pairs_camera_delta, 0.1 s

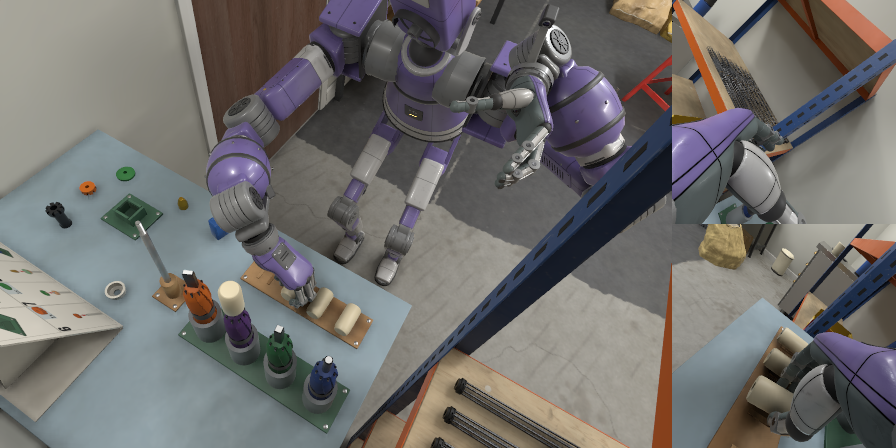R -87 124 833, -12 59 80, 87 46 -21, 27, tips 15 27 124, 21 68 125, 4 70 125, -12 65 122. L 197 -116 561, -89 38 -25, -45 -81 38, 96, tips 15 12 123, 21 -106 124, 4 -106 125, -13 -107 122. Camera 801, 10 -55 -83

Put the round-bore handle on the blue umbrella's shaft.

R: position x=+7 y=-16 z=-30 rotation rx=-7.7 ry=-3.7 rz=+1.1 grip=-16 thumb thumb_x=+2 thumb_y=+15 thumb_z=-4 index index_x=+0 index_y=-10 index_z=-2 middle middle_x=+0 middle_y=-5 middle_z=-1 ring ring_x=+0 ring_y=-1 ring_z=+0 | L: position x=+0 y=+0 z=+0
